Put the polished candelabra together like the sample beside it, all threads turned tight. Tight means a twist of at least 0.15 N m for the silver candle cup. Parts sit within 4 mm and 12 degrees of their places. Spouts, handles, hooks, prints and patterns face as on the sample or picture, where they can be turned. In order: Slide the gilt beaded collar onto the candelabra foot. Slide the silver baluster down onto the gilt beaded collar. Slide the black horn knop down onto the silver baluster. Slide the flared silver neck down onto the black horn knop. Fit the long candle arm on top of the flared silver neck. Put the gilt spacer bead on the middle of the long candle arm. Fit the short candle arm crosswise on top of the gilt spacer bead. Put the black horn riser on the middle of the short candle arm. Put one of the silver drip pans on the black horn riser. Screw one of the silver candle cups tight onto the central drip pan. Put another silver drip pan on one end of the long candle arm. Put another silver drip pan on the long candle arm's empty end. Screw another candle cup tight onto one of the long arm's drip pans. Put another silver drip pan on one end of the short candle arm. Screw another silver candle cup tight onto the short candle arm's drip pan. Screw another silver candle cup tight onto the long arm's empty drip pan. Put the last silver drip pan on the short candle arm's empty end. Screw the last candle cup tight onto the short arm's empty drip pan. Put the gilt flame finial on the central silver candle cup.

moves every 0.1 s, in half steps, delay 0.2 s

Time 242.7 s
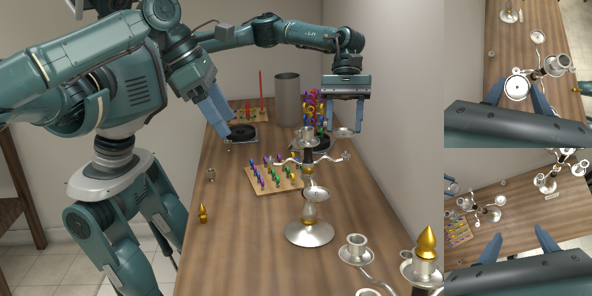C525 R496568416542590495488500401068e409538384 L560599469483582445404500529052e528552562

hold
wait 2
L497504478
L493508456
L493510450
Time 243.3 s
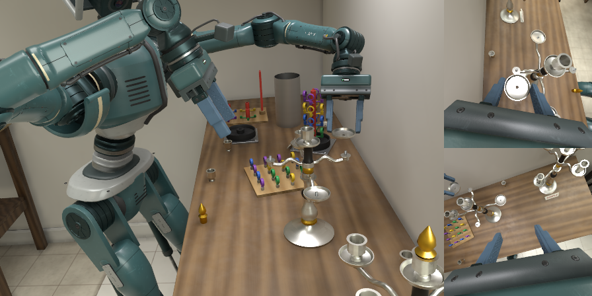C525 R496568416542590495488500401068e409538384 L560599469483582445404500529052e528552561

L496510458
L496514474
L497516488
L500516494
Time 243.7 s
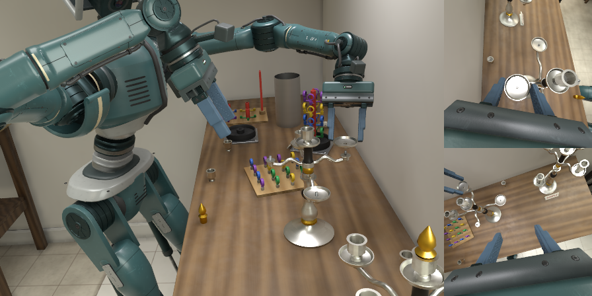C525 R496568416542590495488500401068e409538384 L559601459483582446404499529052e527554552

L500514498
L500510500
hold
hold
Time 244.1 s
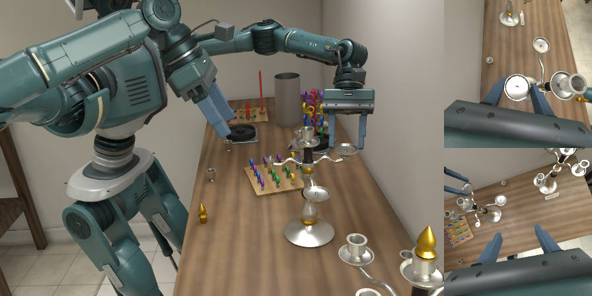C525 R496568416542590495488500401068e409538384 L559604458483582445404500529052e527556551

hold
L500506500
L500512500
L500510500
hold
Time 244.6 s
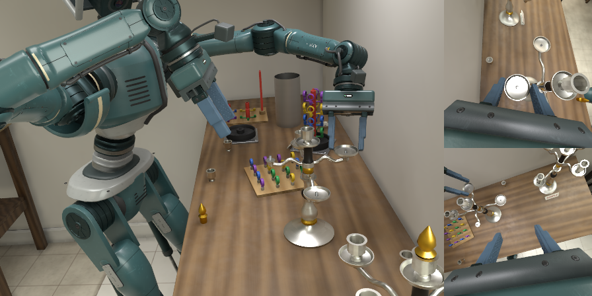C525 R496568416542590495488500401068e409538384 L559605458483582445404500529052e527556551

hold
L500506500500500500516
hold
hold
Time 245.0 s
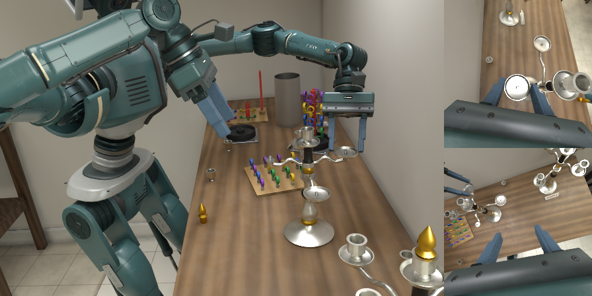C525 R496568416542590495488500401068e409538384 L559606458483582445404500529057e527556552

hold
hold
hold
hold
R496518532500488500484 L505476520
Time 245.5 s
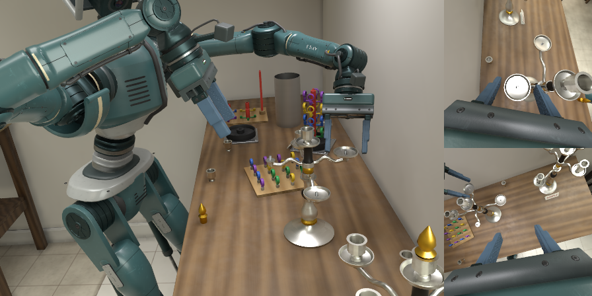C525 R496568416542590495488500401068e409538384 L559606458483582445404500529068e527557552

R492538565500476500500 L510456541
R489550583500470500500 L511452553502490500500
R487556591502466500500e518500501 L511460559504480500500
R485556593502464502500 L514466567504472498500e496458576
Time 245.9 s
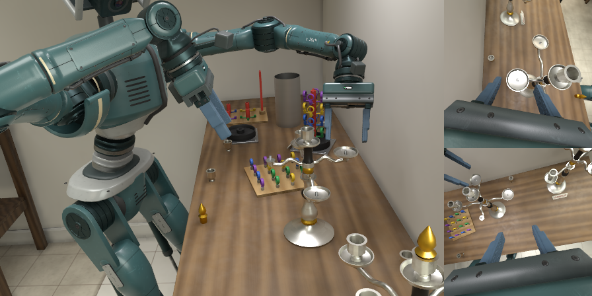C525 R495575428543590501503499400052e411539384 L560599465485582445403500526068e528552559

R483556593500464502500 L514468573504466500500
R483556593500464500500 L512468575504466500500
R485556591502464500500 L510470576506466500500
R485556591502466500500 L506470576506464502500
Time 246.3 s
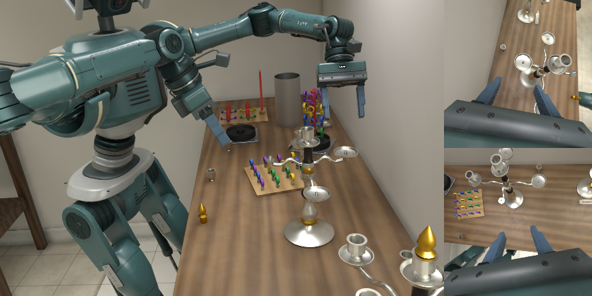C525 R492587448540591512530499405052e420539385 L563591481499584446400500502068e526544577

R485556591500464500500e573496522 L500468576504464502500
R485554591500464500500e580498527 L494468574504466502500
R483556591502466500500e584506533 L488468575506466502500
R483556591502466500500 L480468573506466502500
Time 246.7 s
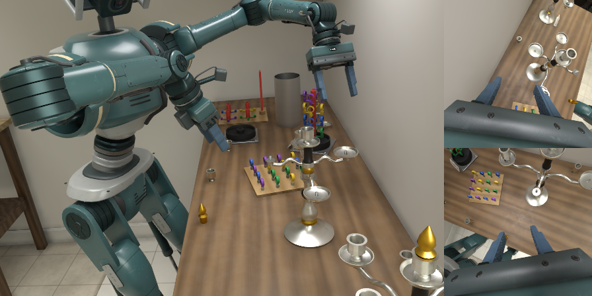C525 R489600469535591523555499417052e436539390 L564584498513586450403500475068e520538592

R483556591500464500500 L474468572506464502500e461474556
R485554589500464500500 L470470568506464504500e461476550
R485556587500464500500 L464470564504466504500
R485556589502464500500 L460470564504466504500
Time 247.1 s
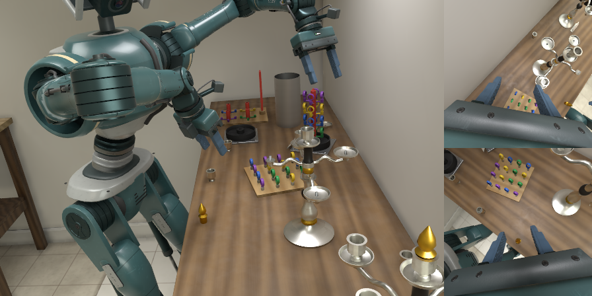C525 R485613490528591531576499434052e457543401 L558577514524588459414500450068e511532605

R485554591502466500500 L458470563504464504500
R485554589500466500500e567534580 L459472558504466504500
R485556587500466500500 L461474554504470504500
R485556587500466500500 L470480544502476504500
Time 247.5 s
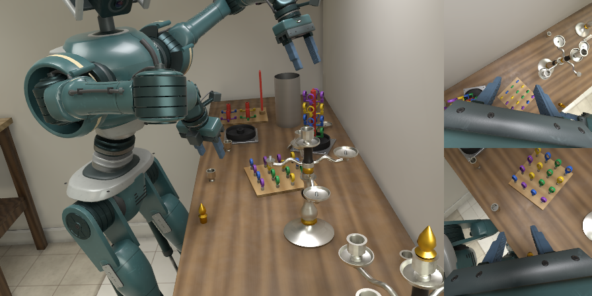C525 R482626510518591538590500457052e473552418 L549571528532590469430500429068e503532615

R485556587500464500500 L480486527502484502500
R487552585502466500500 L491494513502492502500
R486550577502470500500e523534581
R491538559502476500500 L500500500
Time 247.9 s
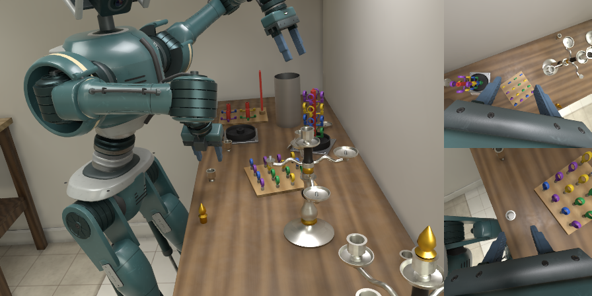C525 R479638530507591541599500483052e482562437 L544567535534590474440500420068e500532619

R494524540500484500500
R497510520500492498500
hold
hold
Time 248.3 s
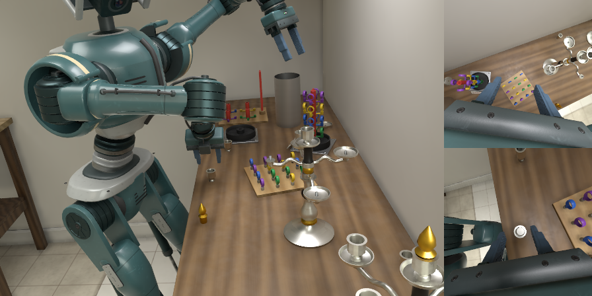C525 R477644540502591542600500497052e485565448 L544567535534591475440500420068e500532619

R500500498
hold
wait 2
R504522502500500502500
R506542504
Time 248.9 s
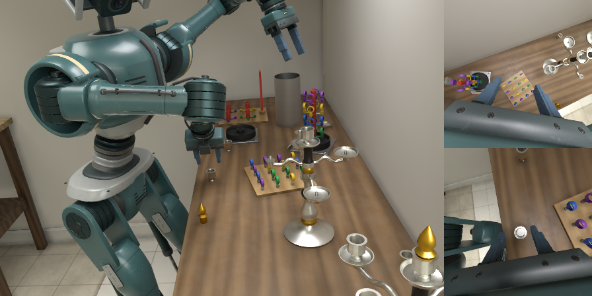C525 R477644540502591542600499497052e485565447 L544567535534591475440500420068e500532619

R504540504
R502530502
R500524500
R500518500
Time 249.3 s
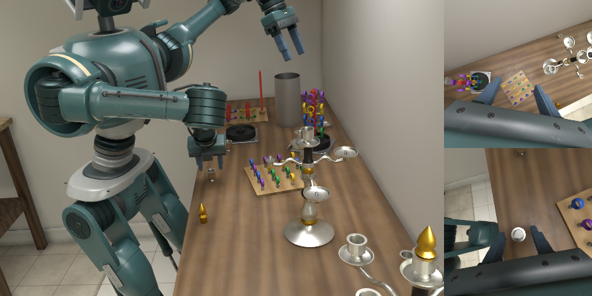C525 R478652540501591542600500497052e484571449 L544567535534591475440500420068e500532619

R500510500
hold
hold
R500500500500500500460
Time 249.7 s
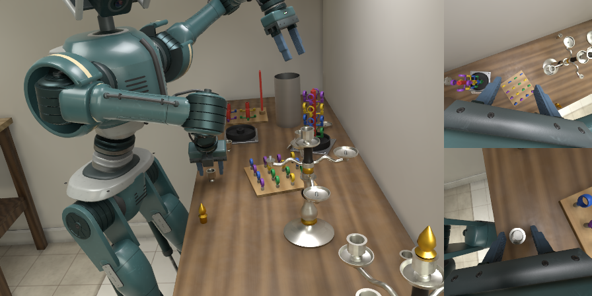C525 R478655540501591542600500497052e484573449 L544567535534591475440500420068e500532619

R500500500500500500460
R500500500500500500460
R500500500500502500461
hold
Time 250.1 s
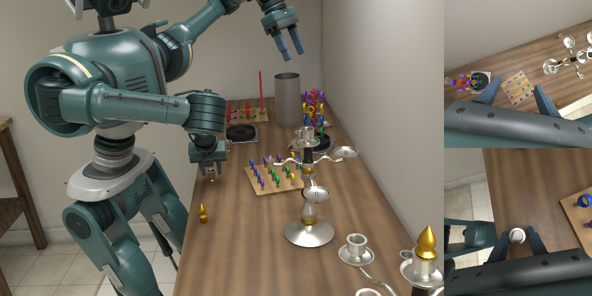C525 R478655540501591542600500497030e484573449 L544567535534591475440500420068e500532619

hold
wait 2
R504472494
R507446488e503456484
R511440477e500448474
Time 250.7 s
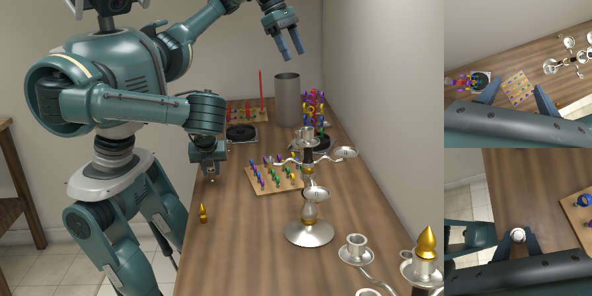C525 R478654540501591542600500496028e484571448 L544567535534591474440500420068e500532619

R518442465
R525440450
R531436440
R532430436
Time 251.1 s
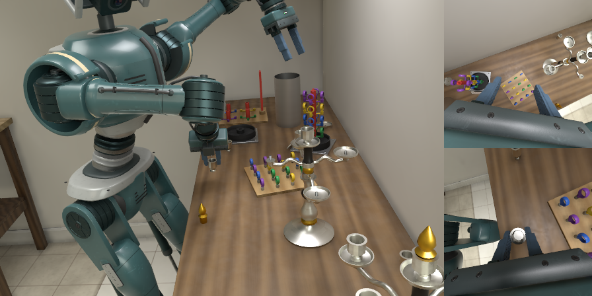C525 R481641534501591542600500496029e483560439 L544567535534591474440500420068e500532619

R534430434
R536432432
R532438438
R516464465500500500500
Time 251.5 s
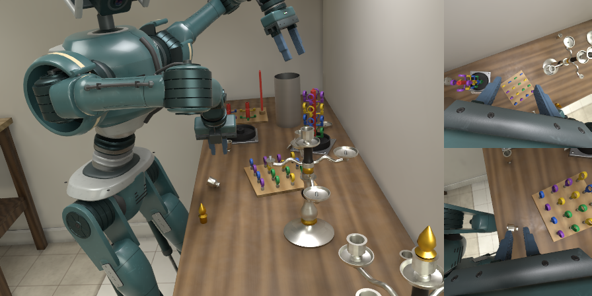C525 R489625519501591542600500496014e476550423 L544567535534591474440500420068e500532619

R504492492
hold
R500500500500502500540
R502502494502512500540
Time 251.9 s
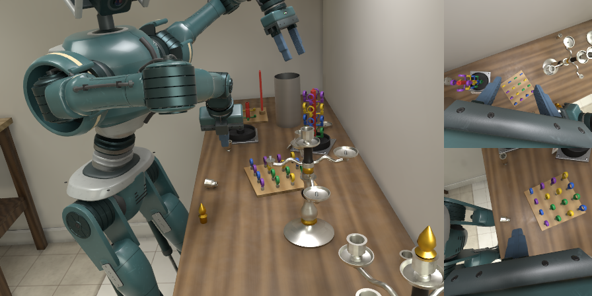C525 R492619512501591542600501496000e474548419 L544567535534591474440500420068e500532619

R505504488502522500540
R509506483502530500540
R509508481502536500535
R509508481502538500500
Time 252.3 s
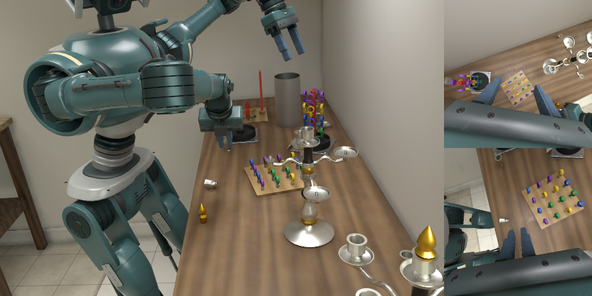C525 R493619511506590543599500484022e472547417 L544567535534591474440500420068e500532619

R509508479502536500500
R509508479502536500500
R509508479502538500500
R509508479500538500500e494506492
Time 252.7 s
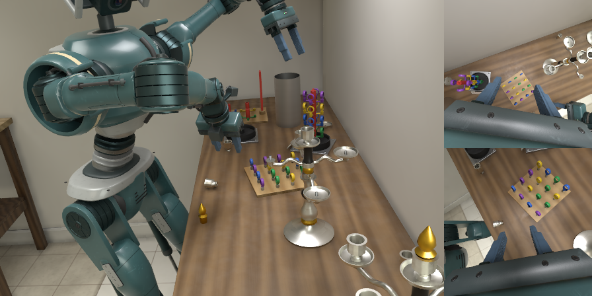C525 R495621506519589541591500457052e470547414 L544567535534591474440500420068e500532619

R509508479500538500500e496506496
R511508479502536498500e496512492
R511508479502536498500e500516496
R509510479502538500500e502518500
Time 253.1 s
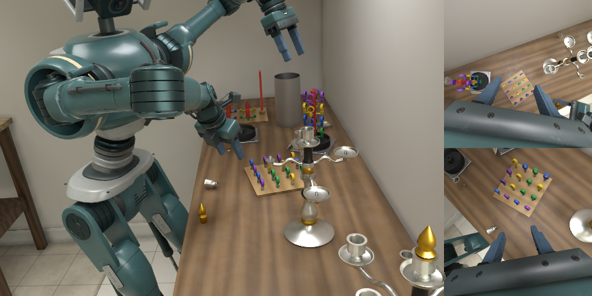C525 R497623501531589535574500433052e469549412 L544567535534591475440500420068e500533618

R509508479502538500500
R509508477500538498500
R509508477500538498500
R507510478500536498500
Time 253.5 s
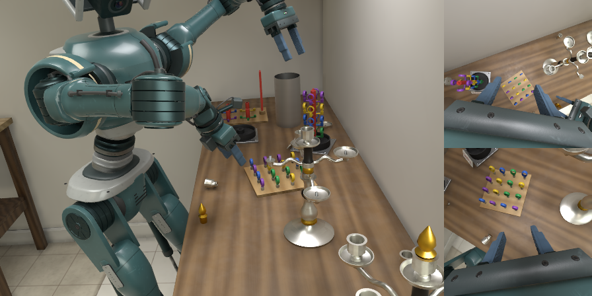C525 R499625497541588526552501415052e469553411 L544567535534591475440500420068e500533618

R509508477500536498500e506512508
R509508477500536498500e506512508
R509508475500538498500e506516508
R507508476500538498500e509512510
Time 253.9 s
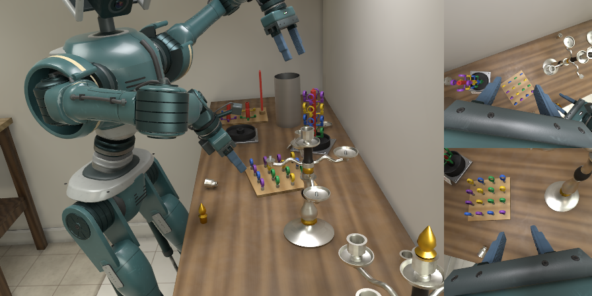C525 R501626492548587513526500403052e470557413 L544567535534591475440500420068e500533618

R507508478500536498500
R507510478500536498500
R507508476500538498500
R507506476498538498500
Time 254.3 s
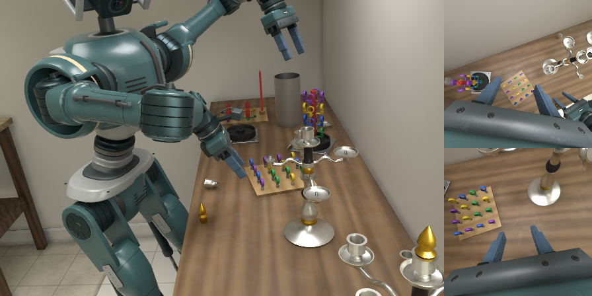C525 R502628486551586499497500400052e472560415 L544567535534591475440500420068e500533618

R507508478498536498500
R505510478498536498500
R505508476498536498500e509508516
R505508478500534498500
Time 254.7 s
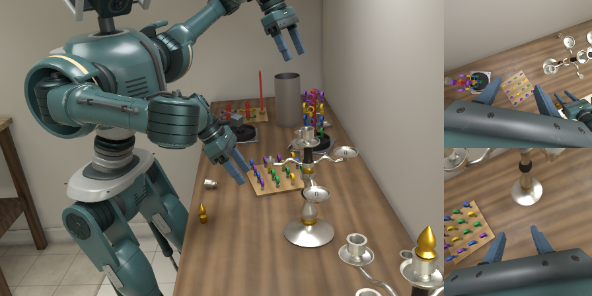C525 R504630481550585484469500405052e473564417 L544567535534591475440500420068e500533618

R505506480500532498500
R501506484498526498500
R501504488498520500500
R502502494500510500500
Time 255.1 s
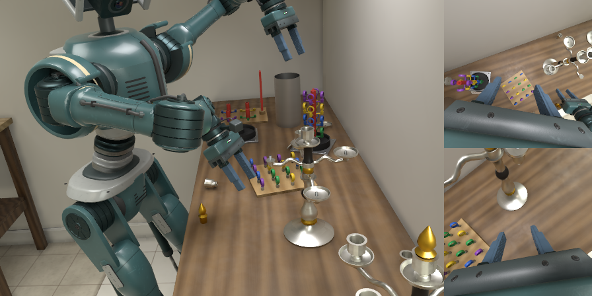C525 R504632476546584471446500416052e475567420 L544567535534591475440500420068e500533618

hold
hold
hold
B497501503
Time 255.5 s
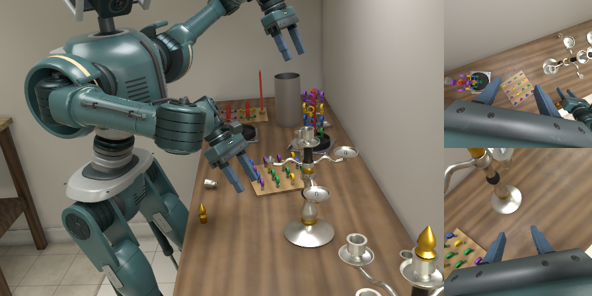C525 R505632475544584468440500420052e475567420 L544567535534591475440500420068e500533618

B488503515
B475506532
B462509547
B453511558
B448511564
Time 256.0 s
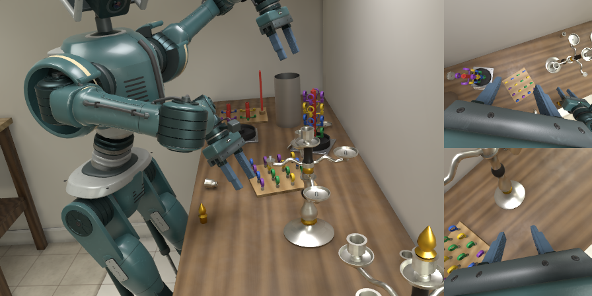C525 R501632485546584471446500416052e475567431 L537568547535591477446500416068e482533631

B449511564
B454510558
B462509548
B474506534
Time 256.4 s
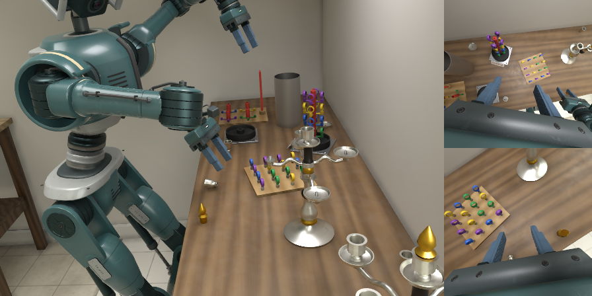C525 R486632514551584480463500407052e471567456 L508567583539591484463500407068e439533654

B488503516
hold
hold
hold
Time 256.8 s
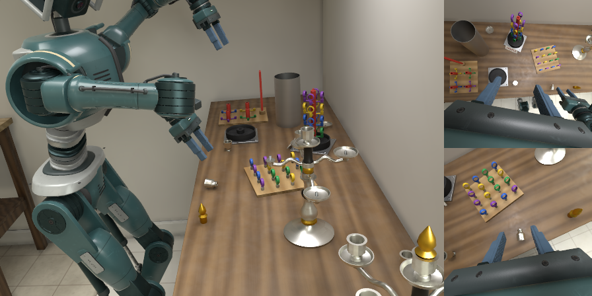C525 R477632526552584484471500404052e468567464 L494567596541590487471500404068e424533659

hold
hold
hold
R500534500
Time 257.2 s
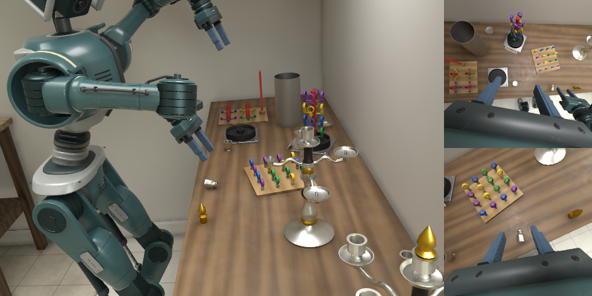C525 R478632526552584485471500404052e469567463 L495567595540591487471500404068e425533659

R500568500
R500576500
R498572502
R498562502
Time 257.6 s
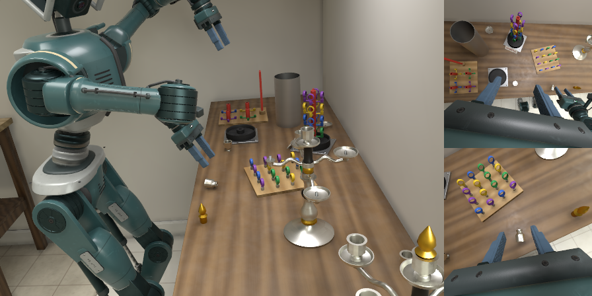C525 R478642525552584484471500404052e468574465 L495567595540591487471500404068e425533659

R500552500e496522508
R500544500
R498538500
R500522500
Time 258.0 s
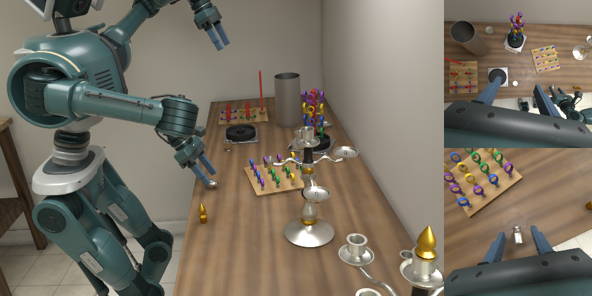C525 R478655526553584484471500404052e467581467 L495567595540591487471500404068e425533659

R500506500
hold
hold
R500500500500500500460
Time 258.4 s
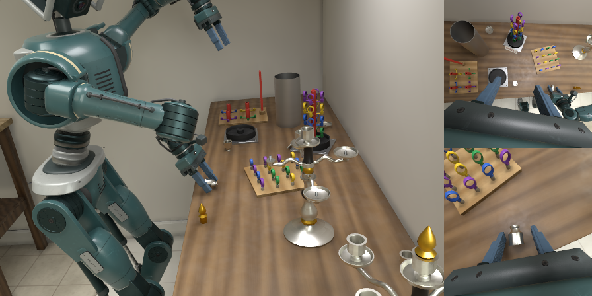C525 R478659526552584484471500404052e466582467 L495567595540591487471500404068e425533659

R500500500500500500460
R500500500500500500460
R500500500500500500461
hold
hold
